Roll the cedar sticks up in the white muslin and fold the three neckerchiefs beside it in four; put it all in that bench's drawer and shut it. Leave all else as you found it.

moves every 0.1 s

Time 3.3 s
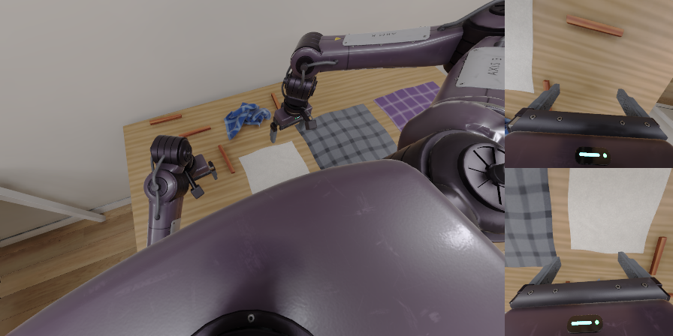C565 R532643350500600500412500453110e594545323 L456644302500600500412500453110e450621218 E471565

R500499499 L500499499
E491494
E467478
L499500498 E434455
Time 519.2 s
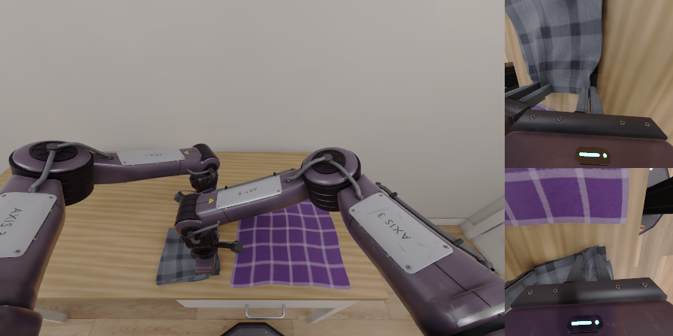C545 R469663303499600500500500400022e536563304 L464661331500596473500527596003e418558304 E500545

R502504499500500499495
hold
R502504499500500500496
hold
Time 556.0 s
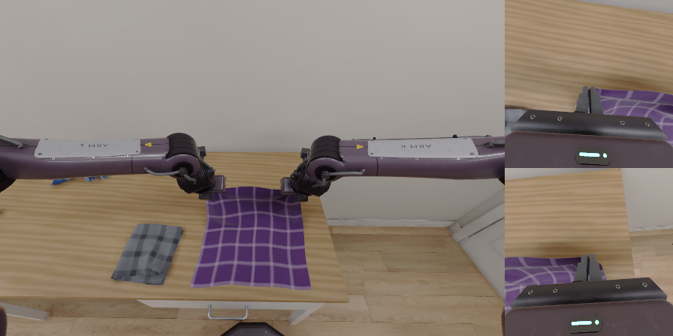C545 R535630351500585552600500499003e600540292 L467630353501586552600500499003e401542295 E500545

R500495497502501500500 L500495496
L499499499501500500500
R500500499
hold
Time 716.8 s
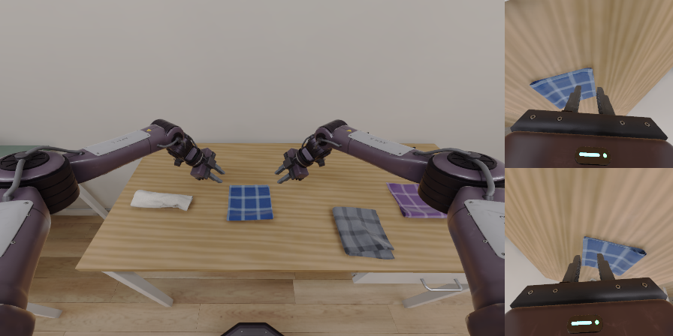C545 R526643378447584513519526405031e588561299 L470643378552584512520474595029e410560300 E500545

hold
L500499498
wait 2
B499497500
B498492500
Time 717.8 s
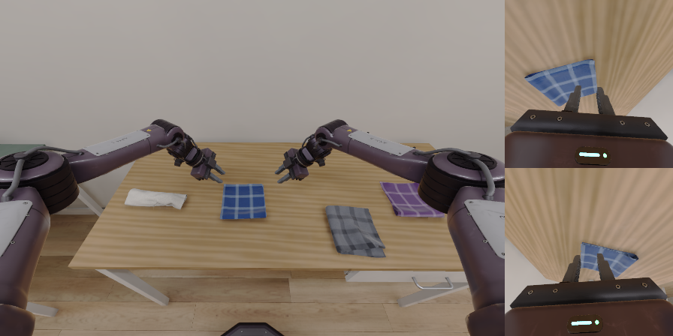C545 R527643378448584513519526405031e589561299 L471643378553584512520474595029e411560300 E500545

B494464500
B493459500
B491455500
B490451501
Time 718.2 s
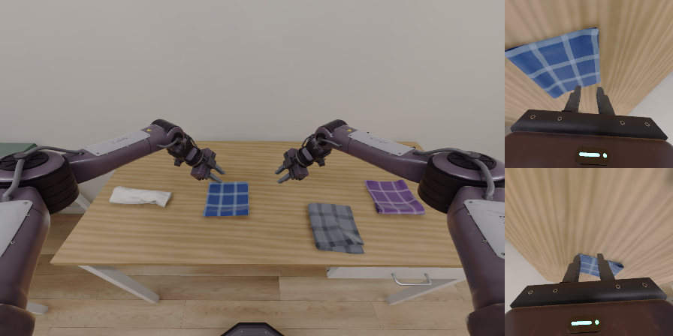C546 R527644377448584513519526405031e589561299 L471643378553584512520474595029e411560299 E500545

B490446501
R501499498 B489443500
B489440500
B488438500
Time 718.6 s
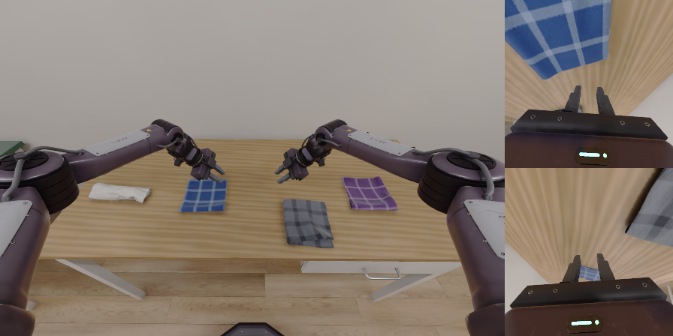C545 R527643378448584513519526405031e588561300 L471643378553584512520474595029e410560300 E500545

B488436500
B488435500
B487433501
B487433501
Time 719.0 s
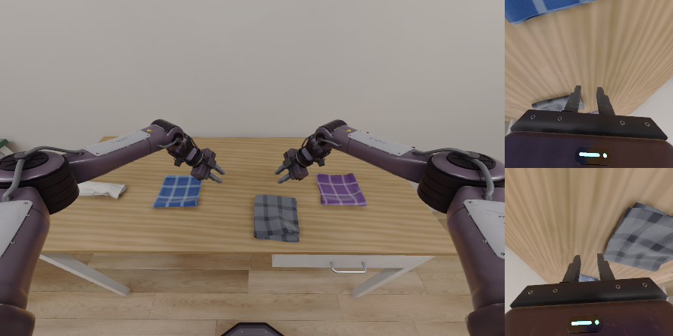C545 R526644378448584513519526405031e588561299 L471643378552584512520474595029e410560300 E500545

B487433500
B487433500
B488434500
B488436500
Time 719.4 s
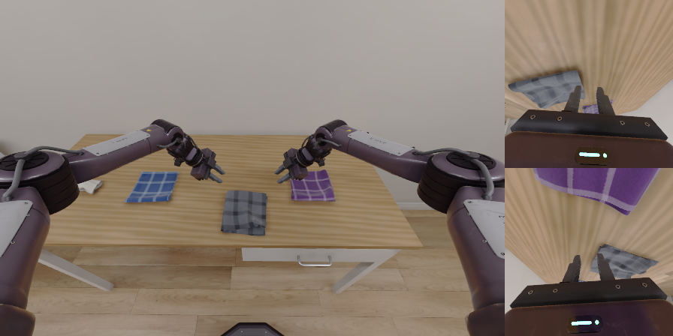C545 R527643378447584513519526405031e592561299 L470643378552584512520474595029e414560299 E500545

B488438500
B489440501
B489443501
B490447500
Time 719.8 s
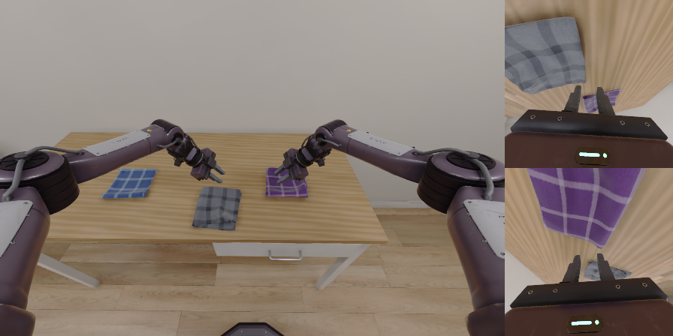C545 R526643378447584513519526405031e591561299 L470643378552584512520474595029e413560299 E500545

B491451500
B491455500
B492459500
B494465500
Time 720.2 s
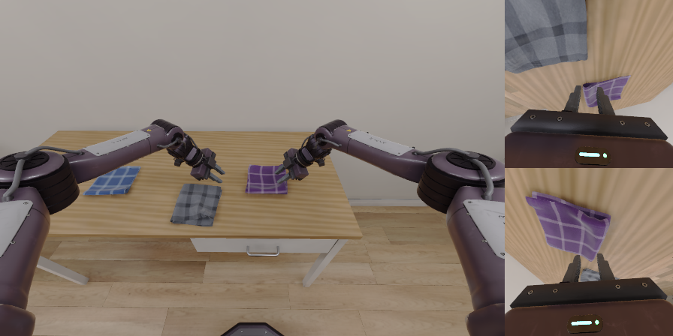C545 R526644378447584513519526405031e587561300 L470643378552584512520474595029e409560300 E500545

B495470500
B495475500
B496481501
B497487501
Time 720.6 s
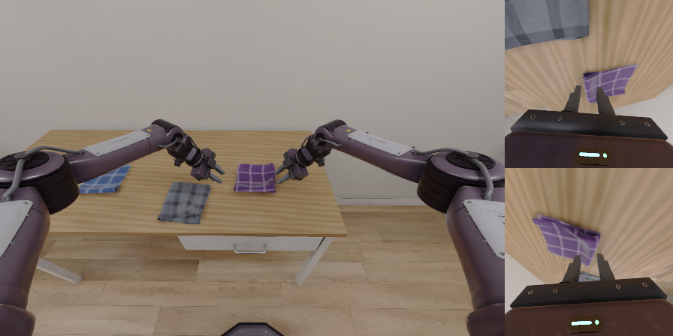C545 R526644378447584513519526405031e587561300 L470643378552584512520474595029e409560300 E500545

B499492500
hold
hold
hold
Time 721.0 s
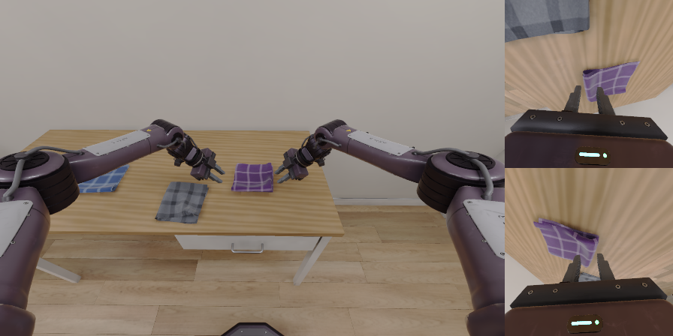C545 R526644378447584513519526405031e588561300 L470643378552584512520474595029e410560300 E500545

hold
hold
hold
hold
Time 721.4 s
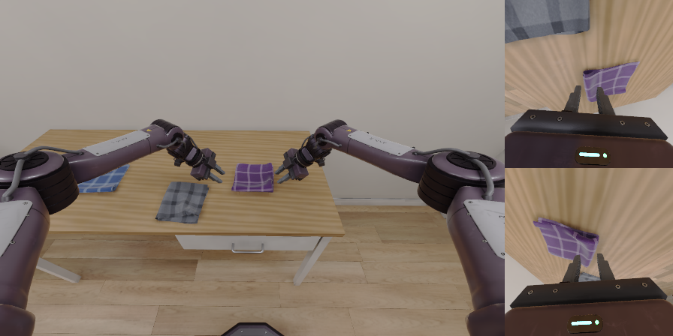C545 R526643378447584513519526405031e588561300 L470643378552584512520474595029e410560300 E500545

hold
hold
R500500493501500500500
R499500486503500501500
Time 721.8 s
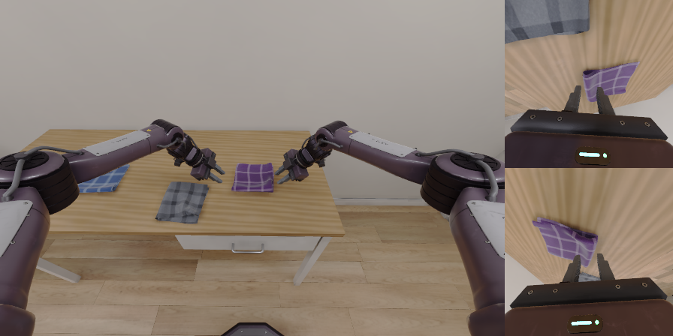C545 R526644377448584513519527405031e589561299 L471643378552584512520474595029e410560300 E500545

R499500474506500503500
R498501464509499504503
R498501458510499504500
R496501455511500504506
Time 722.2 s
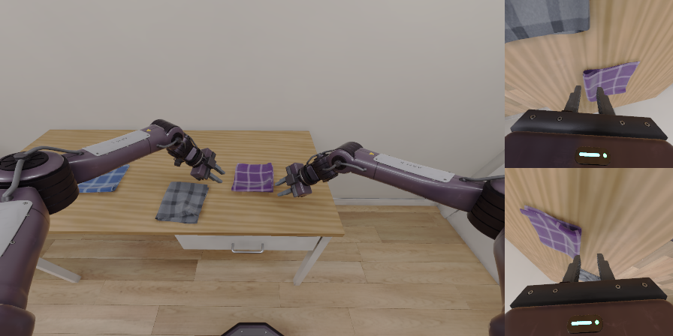C545 R525644363444579523518539410031e605564287 L470643378552584512520474595029e410560300 E500545

R496502454511500505500
R495502454511499505500e526504468
R495503454511499505500
R494506455512499505503
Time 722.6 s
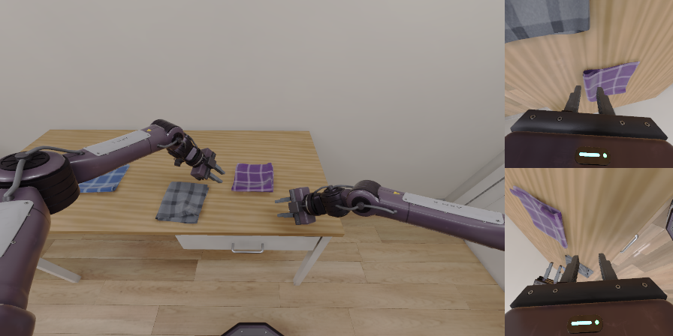C545 R523646341438569537515557419040e618567272 L470643378552584512520474595029e410560300 E500545

R493511457513499505500
R491516459514499505500
R489523463515499505500
R488527467515499505503
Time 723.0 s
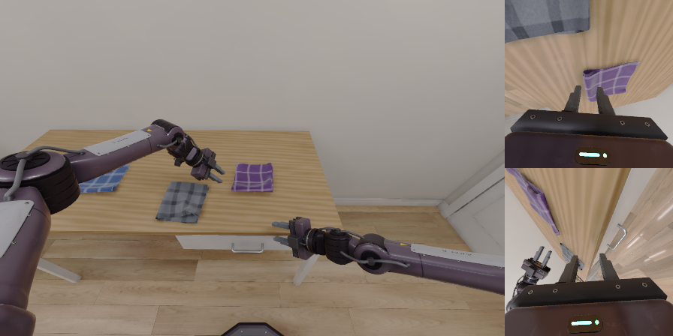C545 R519655324433555550511574434043e622573261 L470643378552584512520474595029e410560301 E500545

R488530471516500505500
R487532474516500505500e483536503
R485534479515500504500
R484534486515500504500
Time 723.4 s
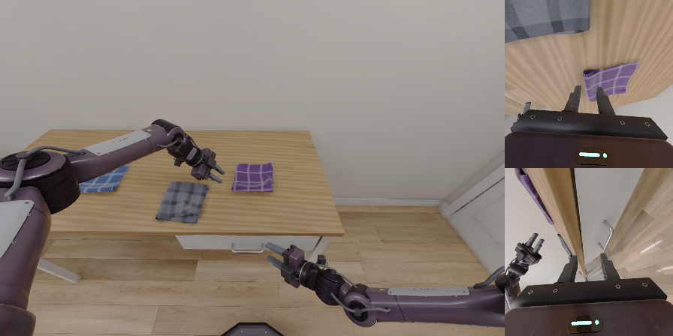C545 R513667314430540559507586450043e616588261 L470643378552584512520474595029e410560301 E500545

R484535493514501504500
R484534502513501504500
R484532509511501503500
R486529512509501502500
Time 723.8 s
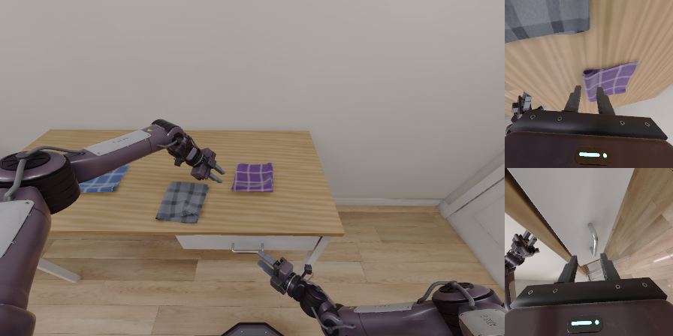C545 R506684315429522566501595470043e600607260 L470643378552584512520474595029e410560301 E500545

R490520510506501502500
R494512506503501501500
R498506503
hold
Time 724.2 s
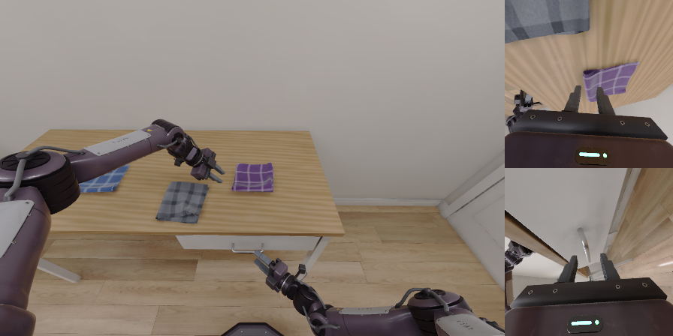C545 R503690318429518568500597474043e591614259 L471643378552584512520474595029e411560300 E500545

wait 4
R500499500
hold
R500499500
hold
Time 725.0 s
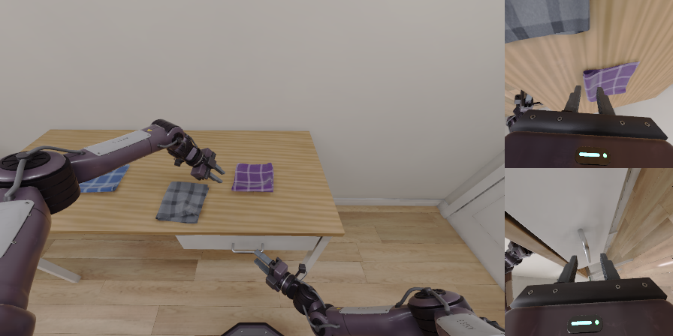C545 R503689318429518568500596474043e591614259 L471643378552584512520474595029e410560300 E500545

hold
R496499503
R491499506501500500497
R486500510
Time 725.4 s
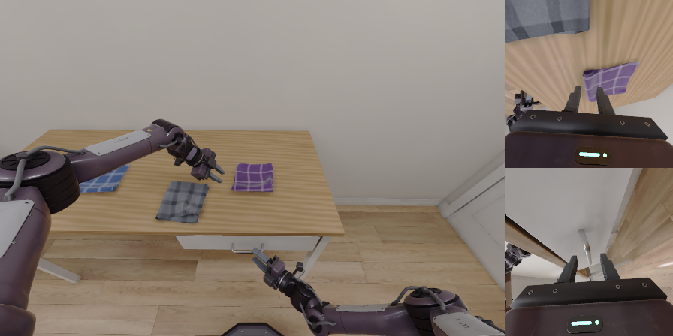C545 R501690321429518568500597474043e590614260 L470643378552584512520474595029e410560301 E500545

R484500512500500500500
R486499511e488501510
R490499507
R495499503
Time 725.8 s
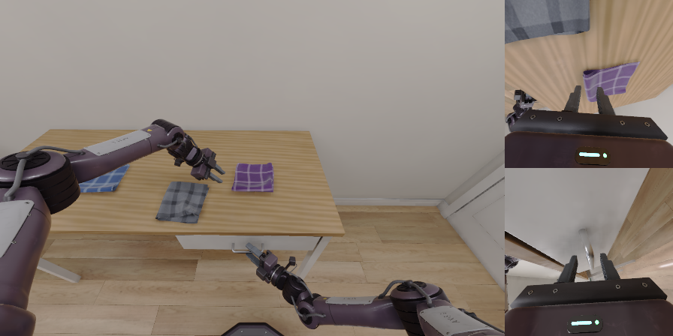C545 R495689325429518568500597474043e585615263 L471643378552584512520474595029e411560300 E500545

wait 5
R500499499500500500490
hold
hold
hold
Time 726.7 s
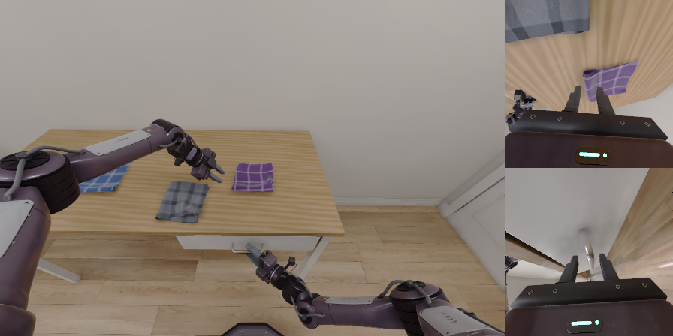C545 R495689325429518568500597474040e585615263 L471643378552584512520474595029e410560300 E500545

hold
hold
R500499500500500500490
hold
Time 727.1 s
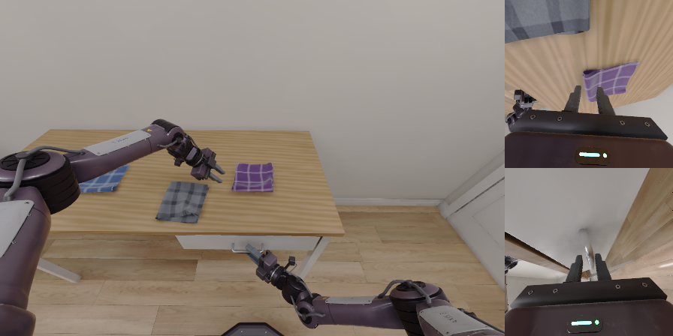C545 R495689325429518568500597474020e585615263 L471643378552584512520474595029e411560300 E500545

hold
hold
R501500499500500500490
hold
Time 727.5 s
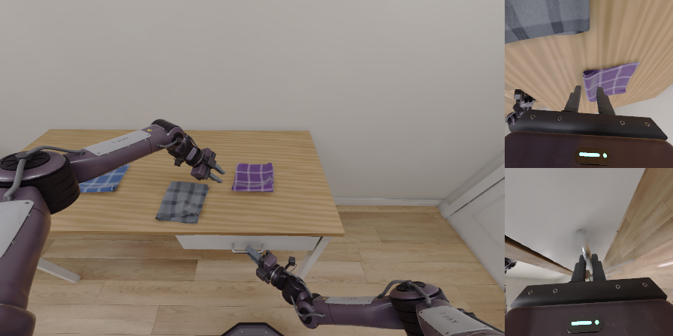C545 R495690325429519568500596473011e585615263 L471643378552584512520474595029e411560300 E500545

hold
hold
R500496500501500500489
hold
hold
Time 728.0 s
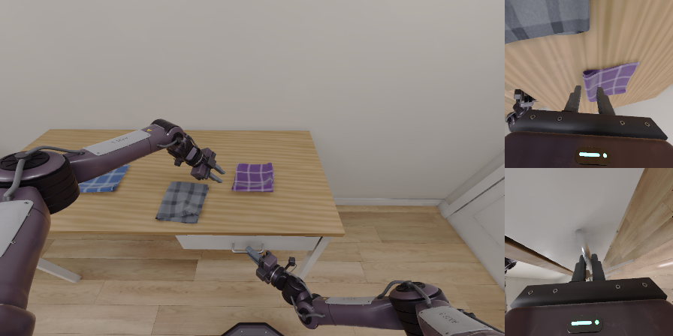C545 R495690324429519568500596473010e584615262 L471643378552584512520474595029e410560300 E500545

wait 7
R500497496
R500499490
R500499478
R500499468
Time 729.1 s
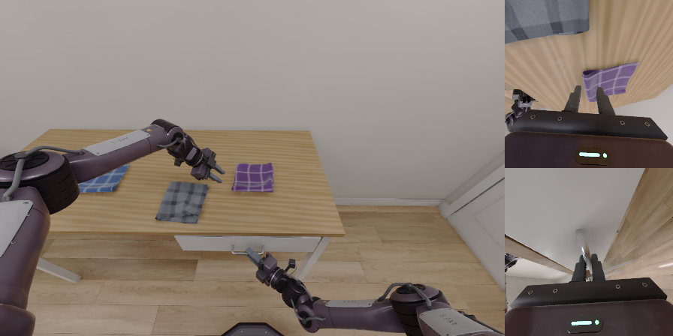C545 R495690323429518568500597474010e585616260 L471643378552584512520474595029e410560299 E500545

R500499465
R500499467
R500499467
R500500467
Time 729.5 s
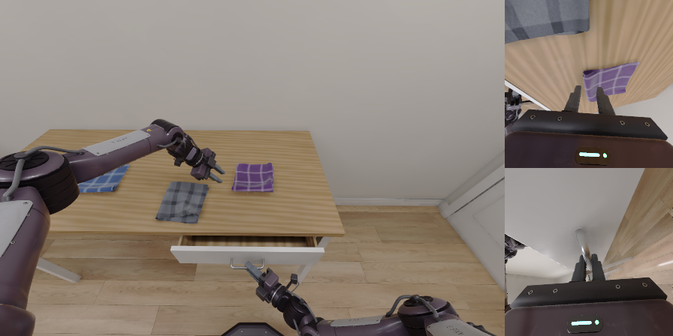C545 R495690309429518568500597474010e587617256 L471643378552584512520474595029e410560300 E500545

R500500467
R500500467e501502491
R501500466e501502491
R501500466e501502490
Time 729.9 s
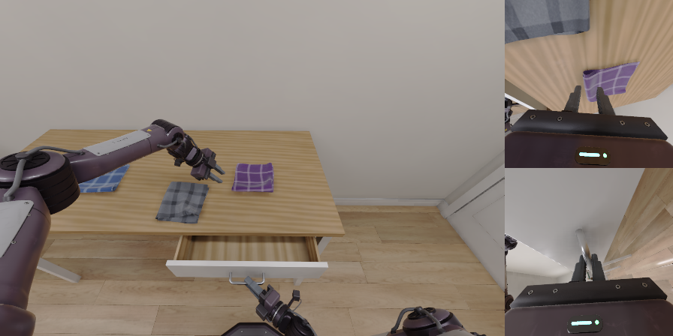C545 R495691298429518568500597475010e588618251 L471643378552584512520474595029e411560300 E500545

R501500466
R501500466
R501500466
R501500466
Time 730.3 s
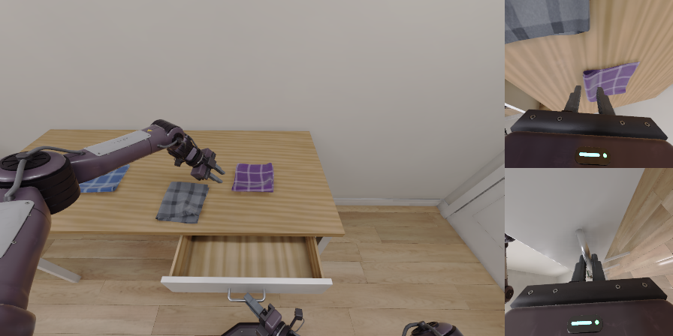C545 R494691284429518568500597475010e588620245 L471644378552584512520474595029e411560300 E500545

R501500466
R501500467
R501500472
R502500478
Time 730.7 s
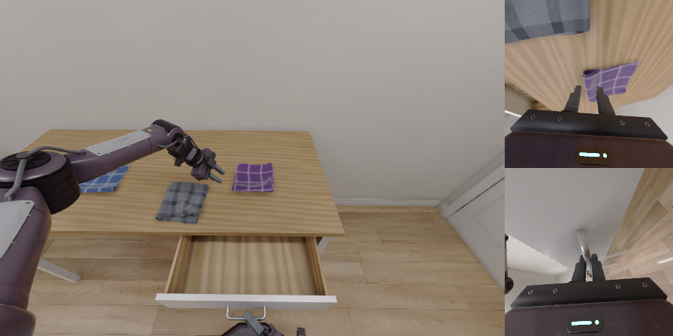C545 R494691272429518568500597475010e587621240 L471643378552584512520474595029e411560301 E500545

R502500486
hold
hold
R502500493
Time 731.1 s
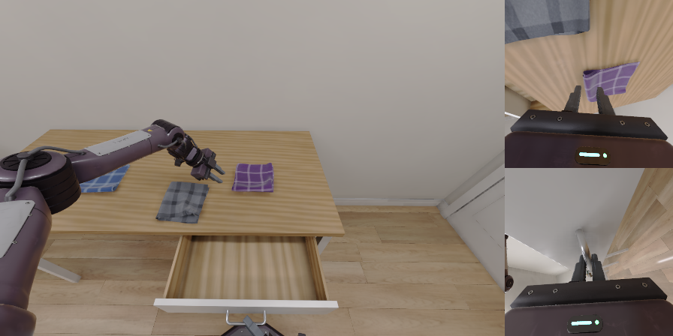C545 R494691270429518568500597475010e587621238 L471644378552584512520474595029e411560301 E500545

R502500491
R502500490
R502500491
hold
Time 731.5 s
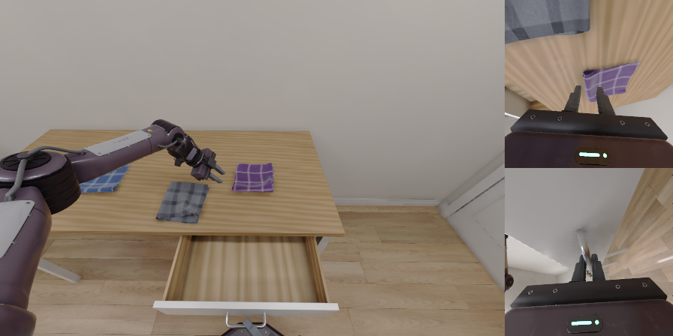C545 R494691268429518568500597475010e587621238 L471644378552584512520474595029e411560301 E500545

R502500494
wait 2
R502500491e500500502
R502500487
R501500484
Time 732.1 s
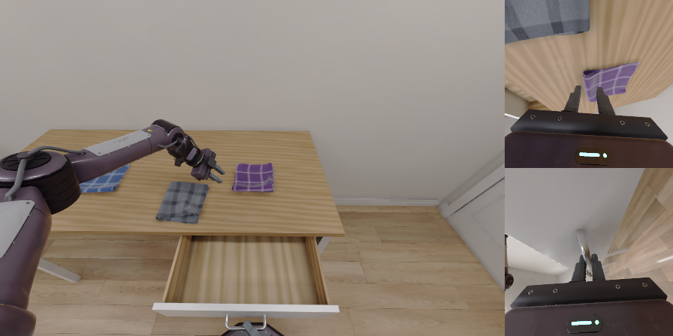C545 R494691267429518568500597475010e586622237 L471644378552584512520474595029e411560300 E500545

R501500482
R501500482e503500488
R501500483e504499487
R501500484
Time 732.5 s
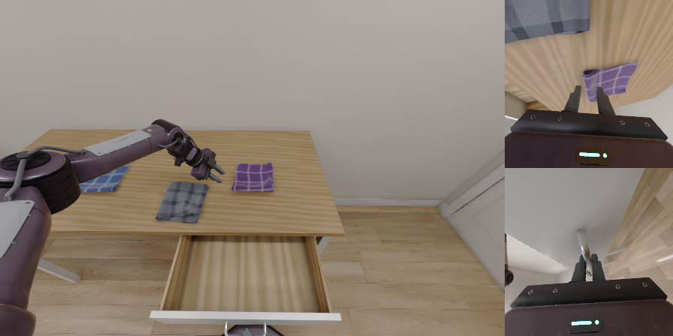C545 R494691262429518568500597475010e586622233 L471643378552584512520474595029e411560301 E500545

R501500485
hold
R501500493
hold
hold
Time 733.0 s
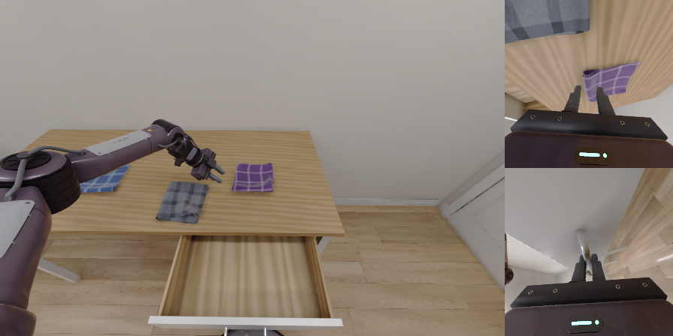C545 R494691259429518568500597475010e586622232 L471643378552584512520474595029e411560301 E500545

R501500490
R501500484
R501500481
R501500483
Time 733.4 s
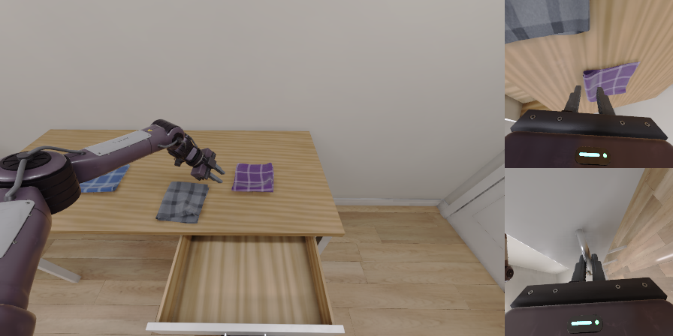C545 R494691256429518568500597475010e585622229 L471643378552584512520474595029e411560301 E500545

R501500488
hold
hold
hold
R501500490
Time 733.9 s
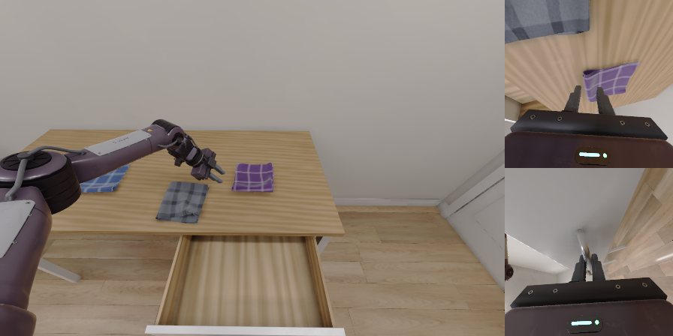C545 R494691254429518568500597475010e585622229 L471643378552584512520474595029e411560301 E500545

R501500484
R501500481e501499487
R501500483e502498487
R501500487
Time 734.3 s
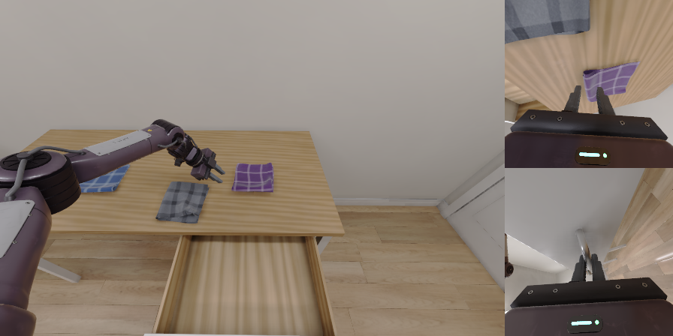C545 R494691249429518568500597475010e585622225 L471643378552584512520474595029e411560301 E500545

hold
hold
hold
R500500497499499500526
R500500500
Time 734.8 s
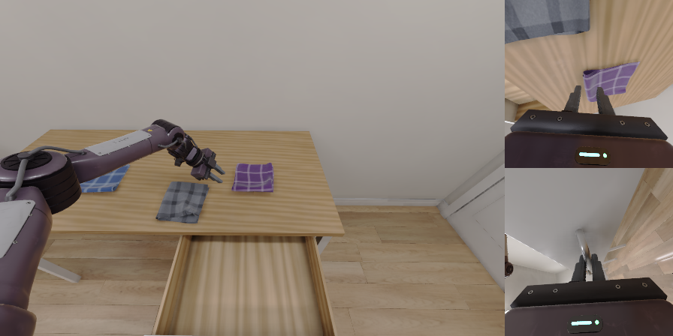C545 R494691249429518568500597474010e585622224 L471643379552584512520474595029e411560301 E500545

hold
R500500500500500500500
hold
R500500498
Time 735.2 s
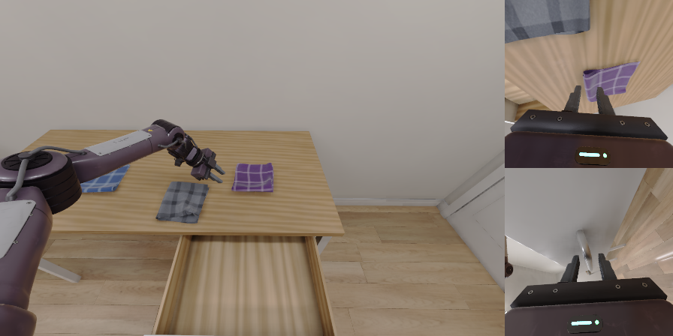C545 R494691250429518568500597474036e585622225 L471644379552584512520474595029e411560301 E500545

R500500498
hold
hold
hold
R505499495
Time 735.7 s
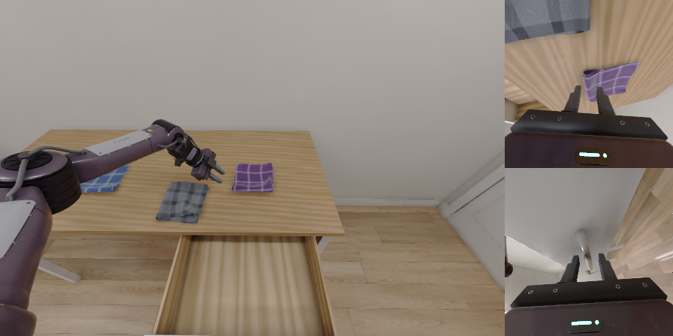C545 R494691249429518568500597474036e585622225 L471643379552584512520474595029e411560301 E500545

R511497489500500500505
R520494481e515491488
R527490477499500500506e524485484
R531481481496499498500
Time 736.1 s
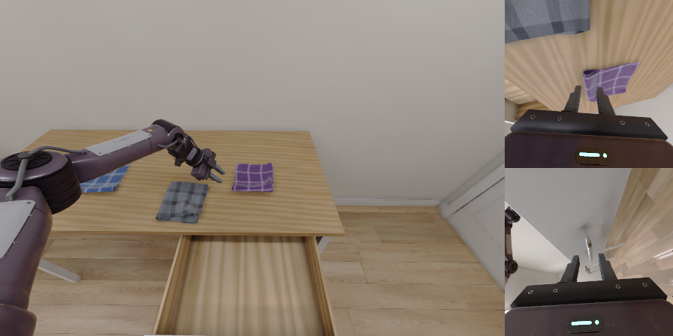C545 R503687241429520567501596472036e591618220 L471643379552584512520474595029e411560301 E500545

R532471489492499496500
R532465496489499494500
R531462499488498494500
R529461501488498494500
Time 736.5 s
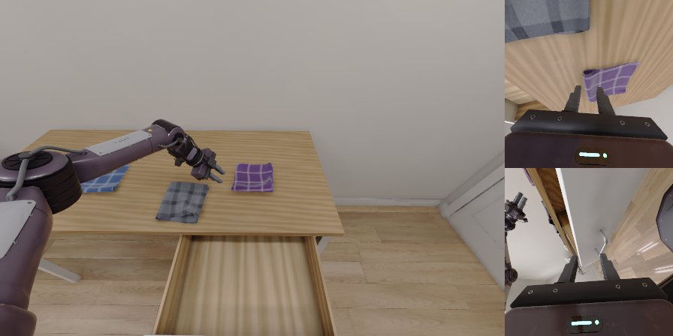C545 R517671239430538561510589456042e612602226 L470644379552584512520474595029e411560301 E500545

R528462505488499494500 L500499498499499500503
R525465515488501495500 L500499498497499501500
R521468526488503496500 L501500499496498501504
R514475536490505496500 L502500499494497502500
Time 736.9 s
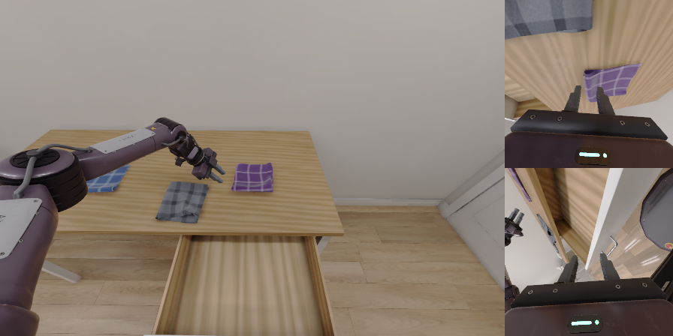C545 R527658246434553554515580441042e627576231 L471643379551585510518478596029e413560302 E500545

R508482544492506497500 L501502498492496502506
R504488547493507498500 L502501498491496502500
R502490548494508498500 L502501498491496502500
R501491549494508498500 L503501498492496503500
